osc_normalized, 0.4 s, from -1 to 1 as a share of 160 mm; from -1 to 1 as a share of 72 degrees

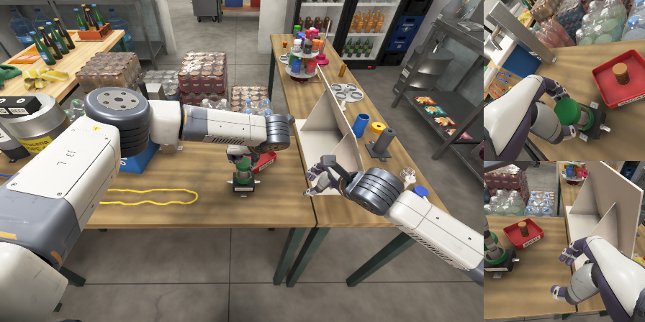R 542 -112 140, 10 49 -87, 98 -20 -1, 46, tips 15 16 125, 24 77 125, 6 77 126, -10 40 66, -21 39 60. L 609 88 119, 0 0 -100, -52 -86 0, 45, tips 15 -17 124, 24 -77 125, 6 -77 125, -10 -40 60, -21 -39 55. Base. Head 10 48. Camera 128 13 661, 67 11 -74, 17 -99 0

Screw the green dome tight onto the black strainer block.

[0.000, 0.000, 0.000, 0.000, 0.000, 0.000, 0.04, 0.000, 0.000, 0.000, 0.000, 0.000, 0.000, 0.000, 0.000, 0.000, 0.000, 0.000, 0.000, 0.000, 0.000, 0.000, 0.002, 0.000, -0.004, 0.000, 0.007, -0.599, 0.35, -0.002, 0.041, 0.010, 0.000, -0.019, 0.004, -0.001, -0.017, 0.007, 0.000, -0.003, -0.008, -0.003, -0.008, -0.015, 0.000, 0.000, 0.000, 0.000, 0.000]
